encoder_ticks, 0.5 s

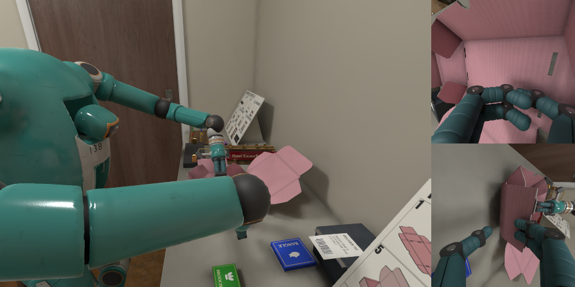R joints 57 64 -57 81 128 -58 -88, 508 -196 88, 6 76 -65, -14 65 74, 36, tips 0 -27 145, 12 26 146, -12 26 146. L joints 59 41 -55 82 90 -60 -48, 501 44 22, 2 -59 -81, -3 81 -59, 0, tips 0 26 126, 12 21 98, -12 21 94. Torso joints 482. Base. Camera 430 -647 425, 8 94 -33, 100 -9 -2
2697,2776,1398,2972,3500,1387,1044,36,0,-27,145,12,26,146,-12,26,146,2722,2510,1419,2983,3073,1364,1501,0,0,26,126,12,21,98,-12,21,94,482,0,0,2048

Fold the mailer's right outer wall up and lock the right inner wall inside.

2699,2708,1375,2958,3496,1435,1043,36,0,-27,145,12,26,146,-12,27,146,2708,2502,1424,2965,3087,1373,1468,0,0,31,130,12,21,98,-12,21,94,481,0,0,2048
